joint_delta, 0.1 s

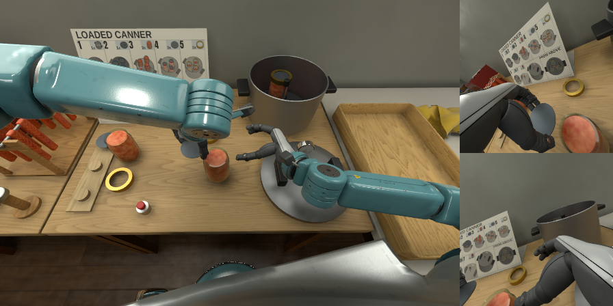R joints 27 56 -60 137 -21 -55 147, 448 -126 914, 48 76 -44, 85 -53 0, 85, tips 15 -4 124, 24 96 126, 6 97 125. L joints 105 6 -104 108 66 -102 134, 446 16 943, 0 0 -100, -84 -54 0, 63, tips 15 -8 124, 24 -86 125, 6 -85 126. Torso joints 278. Base. Camera 149 -15 1321, 56 -12 -82, -21 -98 0

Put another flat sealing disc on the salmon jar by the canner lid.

R439453476484406487507499t500500500i500500500m500500500 L494456510475498499491485t500496500i500500500m500502500 B500500500
